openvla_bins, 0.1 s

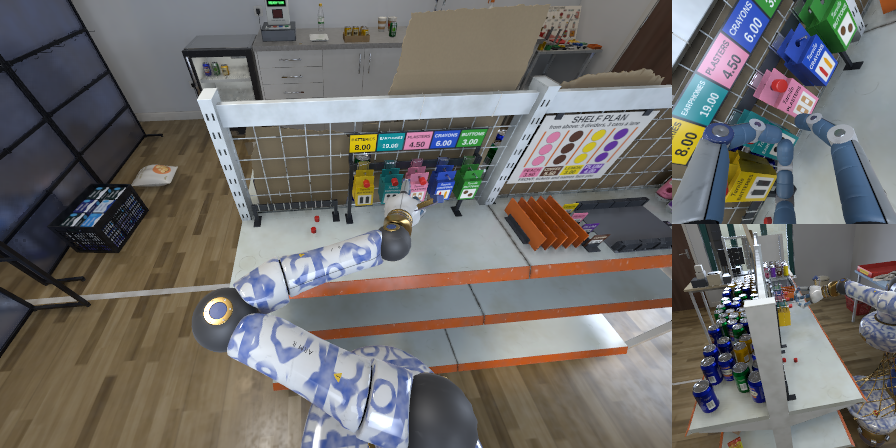R 196 -77 741, 34 -45 83, 6 89 46, 13, tips 0 -11 132, 20 11 149, -7 5 130. Base. Camera 681, 0 -68 -73

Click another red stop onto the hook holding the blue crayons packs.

110 135 132 105 135 107 26 128 128 128 128 128 127 128 128 128 128 128 128
